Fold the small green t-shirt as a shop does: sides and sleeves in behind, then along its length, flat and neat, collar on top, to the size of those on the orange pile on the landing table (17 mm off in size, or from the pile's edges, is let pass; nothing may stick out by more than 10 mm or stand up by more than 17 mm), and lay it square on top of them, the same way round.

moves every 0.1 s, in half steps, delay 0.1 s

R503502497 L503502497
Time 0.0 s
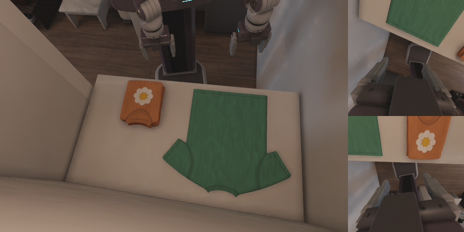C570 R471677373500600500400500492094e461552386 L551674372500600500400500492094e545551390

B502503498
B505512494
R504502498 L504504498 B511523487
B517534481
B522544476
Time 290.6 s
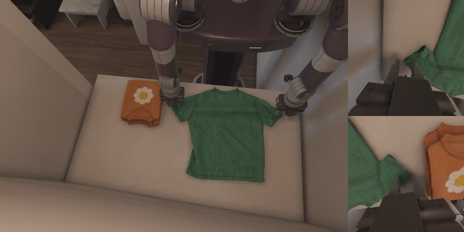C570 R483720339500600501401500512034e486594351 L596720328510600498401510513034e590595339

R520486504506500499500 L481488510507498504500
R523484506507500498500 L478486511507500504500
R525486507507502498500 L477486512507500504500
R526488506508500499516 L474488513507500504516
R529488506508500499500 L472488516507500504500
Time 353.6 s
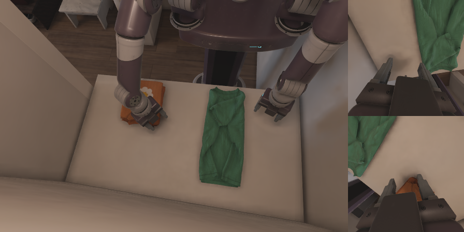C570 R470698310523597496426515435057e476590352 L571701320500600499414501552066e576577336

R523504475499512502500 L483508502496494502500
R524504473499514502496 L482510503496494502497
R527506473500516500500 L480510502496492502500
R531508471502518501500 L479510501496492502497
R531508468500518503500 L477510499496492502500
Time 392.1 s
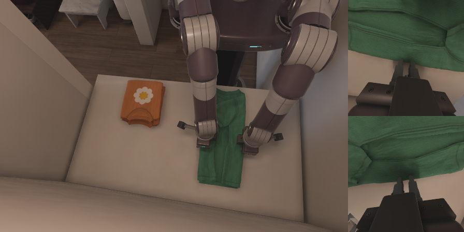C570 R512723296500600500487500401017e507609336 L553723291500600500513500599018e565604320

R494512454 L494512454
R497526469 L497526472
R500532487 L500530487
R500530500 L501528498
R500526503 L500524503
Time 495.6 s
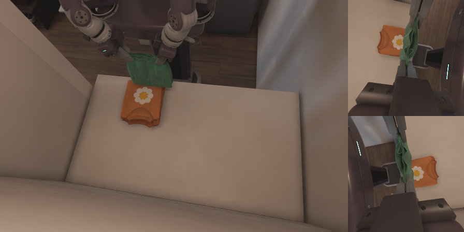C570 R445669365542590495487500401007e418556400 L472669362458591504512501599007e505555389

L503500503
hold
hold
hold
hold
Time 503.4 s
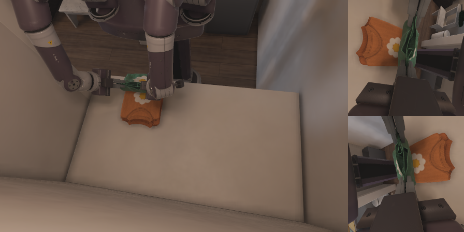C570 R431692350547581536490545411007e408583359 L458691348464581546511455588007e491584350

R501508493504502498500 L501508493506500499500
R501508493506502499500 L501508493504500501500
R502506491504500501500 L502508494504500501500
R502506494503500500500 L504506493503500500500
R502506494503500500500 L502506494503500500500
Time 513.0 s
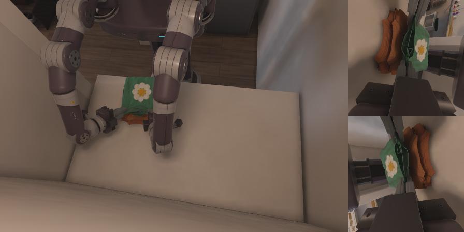C570 R429714331550559564492576436007e406630340 L455714329467559574508424564007e489630331

R501506498503500500500 L501506498503500500500
R501504498503500500500 L501504498503500500500
R503506500503500500500 L503504500503500500500
R503504500503500500500 L501506498503498500500
R502504501
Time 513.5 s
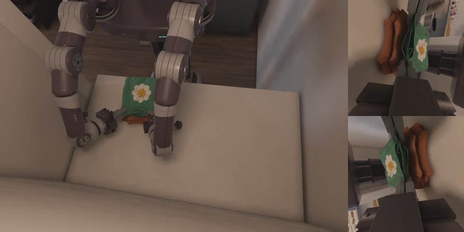C570 R428716330551556565493578438007e406634340 L455715328467557576508422562007e489634330

R502504501502500501500 L502504501503500500500
hold
hold
hold
hold
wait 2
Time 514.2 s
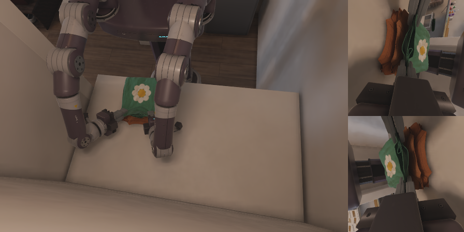C570 R428716330550556566492579439007e406636340 L455716328467555577508421561007e489637330

R500498503
hold
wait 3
R503500503500502500505 L502498501499500502500
R503500503500502500509 L503498503497500500509
R503498503 L503498503
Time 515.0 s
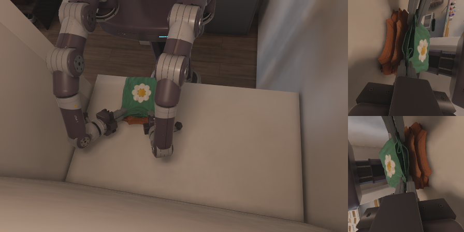C570 R428716330551556566492579439016e405636340 L455716328467556576508421561007e489636330

R503496503500500500505 L502496504500500500505
R502494504 L502494507
R502494507500500500504 L502494507500500500504
L503494505
R503496505 L503496505
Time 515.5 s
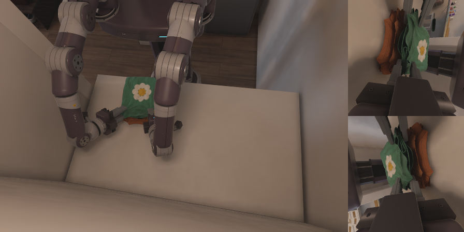C570 R428715330551556566492579439025e405634340 L455715328467556576508421561025e489634330

hold
R503496503 L502498501
L502498501
R502498501
R500500500 L503500500
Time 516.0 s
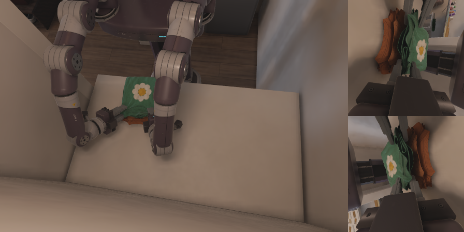C570 R428715331551556566492579439025e405633340 L455714329467556576508421561025e489633330

R498500496 L504500495499500502500
R498498493 L506498492
R498498493497500500500 L506498492
R496498492 L505498491
R496498492 L505498491497500500500
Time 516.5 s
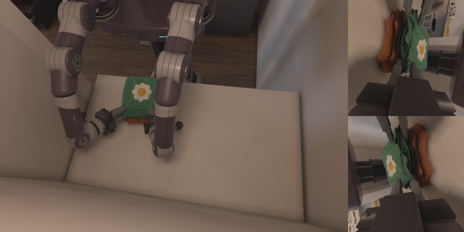C570 R428715329551556565492579439025e405634340 L456714327467556576508422562025e490634330

R496498492497500500500 L505498491
R496498492 L505498491497500500500
R496498489496500502500 L506498489494500501500
R496498489496500502500 L506498489
R495496491494500501500 L506498487494500501500
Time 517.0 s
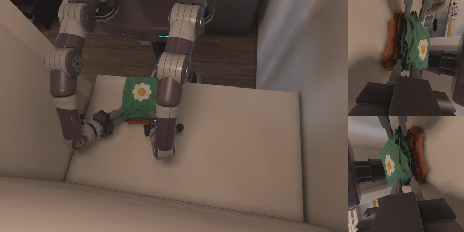C570 R426714326551558564492577437025e404636340 L457714324467558574508423564025e490635330

R493496489494500501503 L506496487494500501500
R495496488492500501500 L506494487493500502500
R495496488492500501500 L506496487492500501503
R496494489492500501500 L506496487492500501500
R496494492492500501500 L506494489492500501500
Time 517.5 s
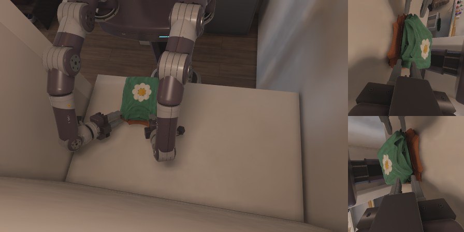C570 R424713323551562560492573432028e403634340 L458713320466562571509427568028e491633330

R497492495490500502500 L505492494490500502500
R498492496490500502500 L504492495490500502500
R500490497492500501500 L504488495492500501500
R500488497492500501500 L504488495492500501500
hold
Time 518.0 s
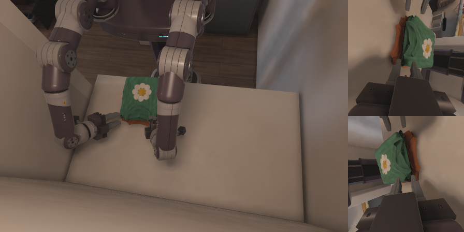C570 R423711320550567555491567426028e403627341 L458711317465568565509434574028e492626330

R502496501 L502498501497500500500
hold
hold
R501492498494500501503 L503492500497500500503
R503486497490500502504 L503486497492500501504
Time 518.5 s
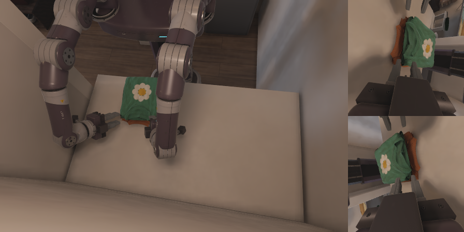C570 R422711320550568554491566425028e403626341 L458710317465569564510435576028e492625330

R503482497489500504500 L503482497490500500500
R501482498490498502500 L501482498492500501500
R500482500492500501500 L501482498492500501500
R500482500492500501503 L503482500490500502500
R502480501490500502500 L502482501490500502500
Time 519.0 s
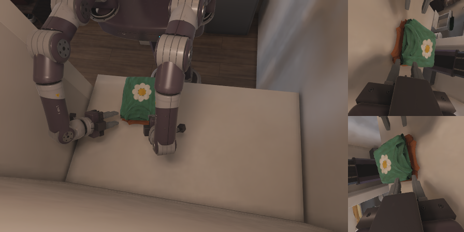C570 R422706319549573548490559420032e403618342 L458706316465573558510441580032e492618331

R503480503492500501500 L503482503492500501504
R503480503492500501500 L503482503493500499500
R502482504493500502503 L502482504494500501504
R502482507493500502500 L503480505493500502500
R502480507494500501500 L503480505492502501500
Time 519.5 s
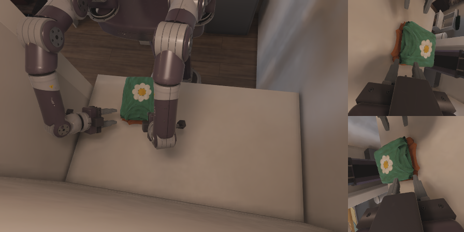C570 R422702319548577541489552415038e403609344 L458701316464577552510447584038e493609334

R503478505493500499500 L504478508492500501500
R504478508492500501503 L502480510494500501503
R502480510493500502500 L504480508494500501500
R502480510496500502500 L504480508494500501500
R504480508494498501500 L504480508494500501500
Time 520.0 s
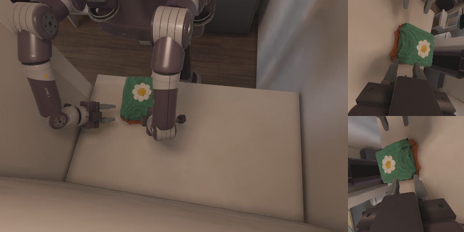C570 R422696321547580536489546412041e404601348 L459696318463580547511453588041e493601337

R504480508494498501503 L502480510494500501503
R504480511494500501500 L502480510494500501500
R504482511 L502480510496500502500
R504482508496500502500 L504482508496502502500
R502482507496500502500 L504484508496502502500
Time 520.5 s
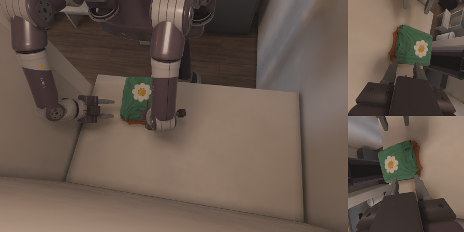C570 R423691323547582532489542410044e404593352 L459690320463582543511458590044e494593342

R504484508494500501500 L504484508497500500500
R502484510496500499503 L502486510497500500503
R502484510497500500500 L504484508494500501500
R504484508497500500500 L504486508497500500504
R505486509497500500500 L504486508497500500500
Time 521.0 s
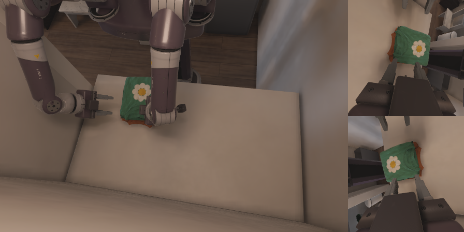C570 R423687325546584529488538408047e405588355 L459687322462584540511462592047e494589344

R504488508497500500500 L504488508497500500500
R502488510 L504486508497500500500
R502488510497500500503 L502488510497500500500
R504490508 L502490510
R504490508499500502500 L502490507499500502500
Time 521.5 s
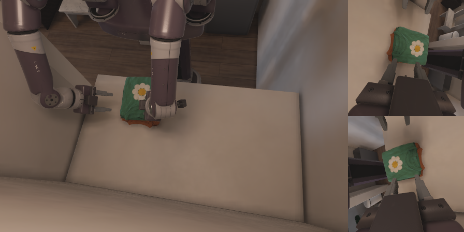C570 R423684327546584527488536407047e405584358 L459683324462585537511464593048e495584347

R502490507499498502500 L502490507499500502500
R502490507 L504490508497500500500
R503492505497500500500 L502492507
R503492505 L503494505
L502496504
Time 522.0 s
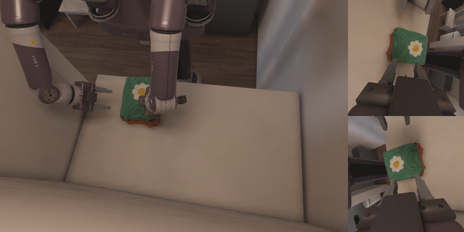C570 R423681328546585526488534407050e405582360 L459681325462585536511466593048e495582350

R503498503 L503498503
hold
hold
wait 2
L506502502497500503500
L512504505498500506500
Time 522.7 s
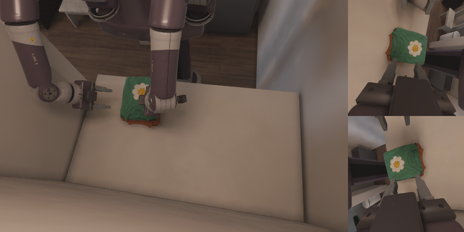C570 R423681329546585525488534407050e406581361 L460680326462585536512466593048e495581350

L515506507496498507500
L516506505496498507500
L516508505496498507500
L518508507495498509500
L519508508495498509500
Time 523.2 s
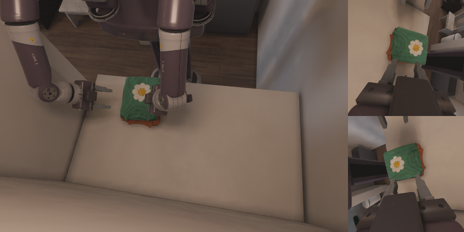C570 R423681328546585525488534407050e406581361 L463682327455583532512470595048e499581350

L521510506495498509500
L521512509494498511500
L521512509495496512500
L521512509495496512500
L521514509494498513500
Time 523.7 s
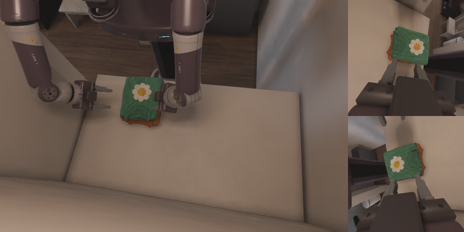C570 R423681329546585525488534407050e406581361 L468685328446580528512475596048e504581350

L519514508494498513500
L520514511494498513500
L518514512494498513500
L517516511494496513500
L515518510494498513500
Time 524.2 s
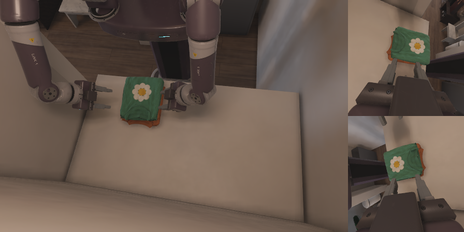C570 R423681329546585525488534407050e406581361 L472689331436574522513482598048e510584348

L515518513496498515500
L515518513496498515500
L515518513496498515500
L515518510496500515500
L514520511497500516500
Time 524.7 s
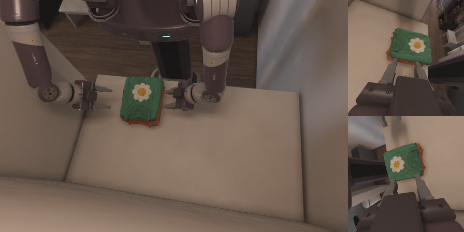C570 R423681329546585525488534407050e405581361 L476694333425564518513488598048e519592344

L512518510496498515500
L511518512496498515500
L511518512496500515500
L512520510497498513500
L511520512497498513500
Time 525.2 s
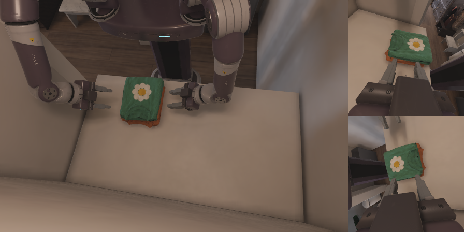C570 R423681329546585525488534407050e405581361 L478698336418555515514493599048e525599342

L510518510497500513500
L508518512497500513500
L510518510497498510500
L508516509497498510500
L506516508497500510500
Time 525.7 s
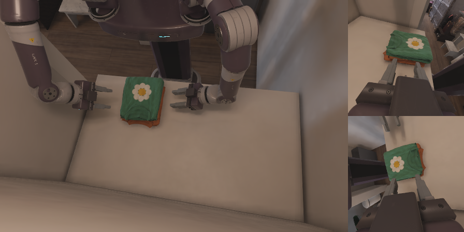C570 R423681328546585525488534407050e405581361 L480703338412545513513497599048e531609340

L504514508498500509500
L504514508498500509500
L505512507499498507500
L505510507498498506500
L503506505497500503500
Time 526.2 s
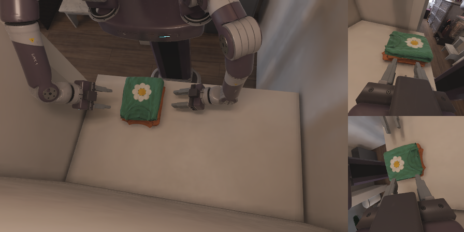C570 R423681328546585525488534407050e405581361 L481707339408538511512500599048e535617339

hold
hold
hold
R504502508497500500500
R504504514496500502497
R504504517494500501500
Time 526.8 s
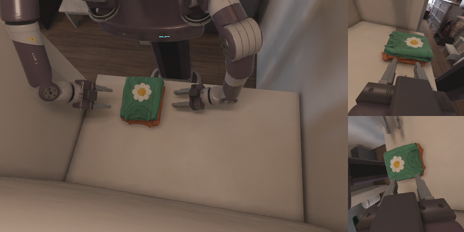C570 R424681329546586524488533406050e406581361 L481707340408538511513501599048e535618339

R504506517494500501500
R506508518494500501500
R505508519493500502500
R506506521493500502500
R509506520492500501497
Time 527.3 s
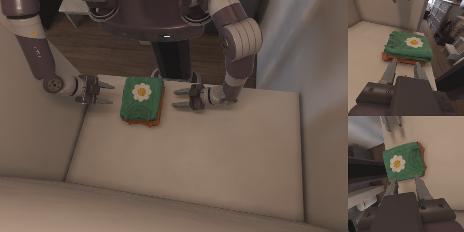C570 R424683334545587519488527405047e406578364 L481707340408538511513501599048e535618339

R511508522492500501500
R509510523492500501500
R511510524492500501500
R511510524490500502496
R511510524490500502500
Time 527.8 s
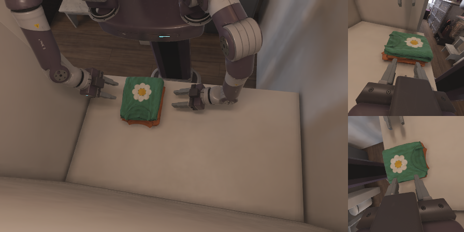C570 R426686339544589512488519403040e407575367 L481707340408538511513501599048e535618339

R510510526490500502500
R513510526489500501500
R514510524489500501496
R515512525489500501500
R515512525489500501500
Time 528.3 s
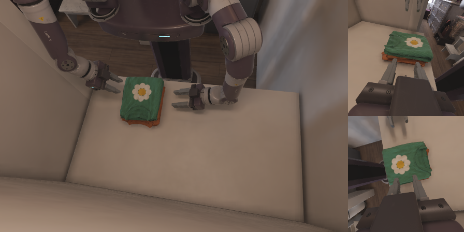C570 R429688346543590503487510401036e408573371 L481707340408538511513501599048e535618339

R514512527489500501500
R515512525489500504496e505498509
R517512527488500505500e510498510
R518512528486500507500
R521512528485500506500
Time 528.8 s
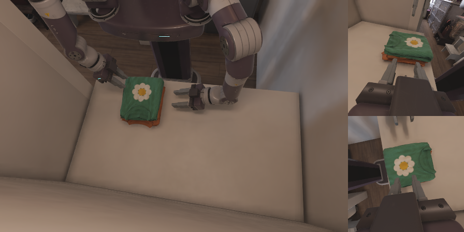C570 R433692353540591493487498401032e411572374 L481707340408538511513501599048e535618339

R524514527485500506496
R523514526486500507500
R524512525486500507500
R525512523486502507500
R528512520488502505496
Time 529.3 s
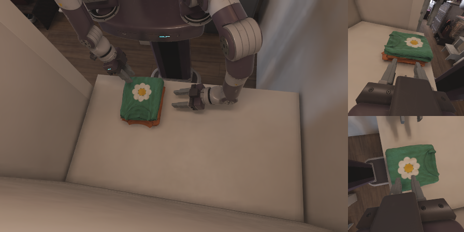C570 R438696359534592481488485402028e417574383 L481707340408538511513501599048e535618339

R527512517488500505500e519516536 Le497498497
R527512514491500508500
R529512508498502509500e525506513
R533510507501504508500e531502497
R535508505504504508500
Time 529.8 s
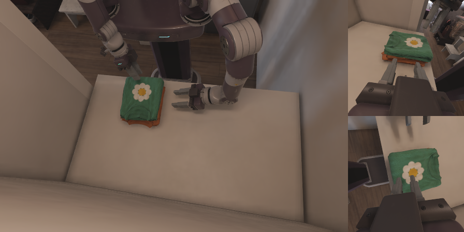C570 R445699363528593474488477403024e424578393 L481707340408538511513501599048e535618339

R535508505505504509497
R536508504505504509500e530506498
R533510504505504509500e531506494
R529510503505504509500e526504493
R526508503506502508500e524504493
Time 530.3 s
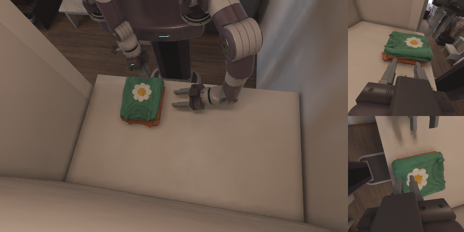C570 R454701364518596478486480403021e432579393 L481707340408538511513501599048e535618339

R525508505508502506500e525504485
R522510505509500508500
R520510504509500508500
R521508506509500508500
R521506506508500509500
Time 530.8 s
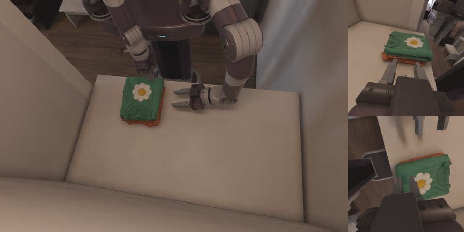C570 R459704364512598486487487402021e439581390 L481707340408538511513501599048e535618338

R519508505508500509497
R516508503508500506500
R513508503509500505500
R512508502508500506500
R510508503506500505500
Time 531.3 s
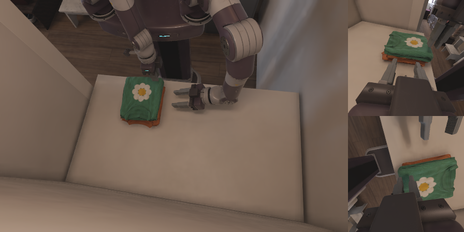C570 R462705365505600494487494401018e443583388 L481707340408538511513501599048e535618338

R512506502507500504500
R509506502507500504500
R506506502505500504500
R505504504503500505500
hold
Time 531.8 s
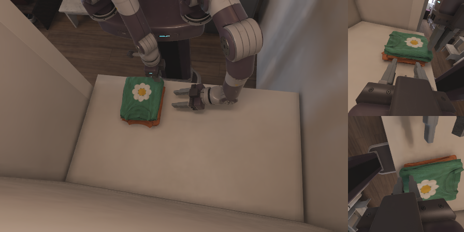C570 R464707365501600499488500401018e446585385 L481707340408538511513501599048e535618338

R504502501
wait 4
R502500501
hold
hold
hold
R501500498
hold
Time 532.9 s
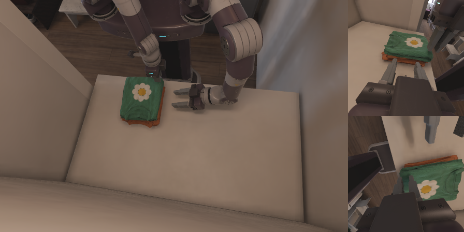C570 R464707365500600500488500401018e447586385 L481707340408538511513501599048e535618338

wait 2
R502502501
R503506500
R504508498
R503510500
R503510500
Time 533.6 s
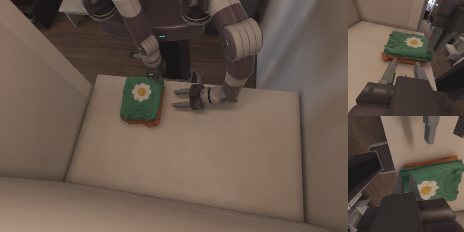C570 R464708364500600500488500401018e447587384 L481707340408538511513501599048e535618338

R501510498
R503508497
R504508498
R503510500
R500510500
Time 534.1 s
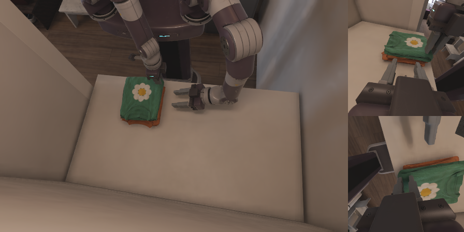C570 R464711364500600500488500401018e448589383 L481707340408538511513501599048e535618338

R501510498
R503508500
R503508500
R501510498
R500510500
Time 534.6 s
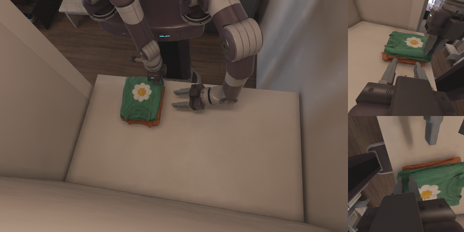C570 R464713363500600500488500401018e449591382 L481707340408538511513501599048e535618338

R502510501
R503508500
R503508500
R502510501
R502510501
